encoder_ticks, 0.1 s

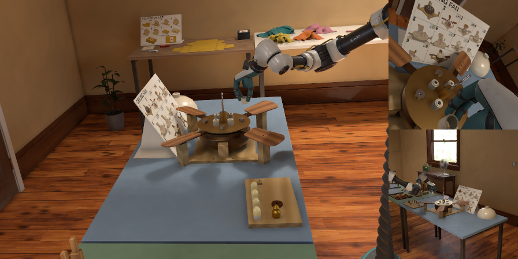R joints 6 58 103 19 -103 84, 380 -590 1010, -4 -3 -100, 13 -99 3, 18, tips 15 31 124, 23 63 125, 6 63 125, -10 42 56, -22 42 51. Torso joints 400. Base. Camera 1442 530 1524, -54 -75 -38, -79 61 -9
2113,2705,3219,2269,872,3004,18,15,31,124,23,63,125,6,63,125,-10,42,56,-22,42,51,400,0,0,2048

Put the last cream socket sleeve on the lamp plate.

2083,2815,3139,2377,917,3099,3,14,40,122,23,59,124,6,58,124,-11,42,56,-22,42,51,400,0,0,2048
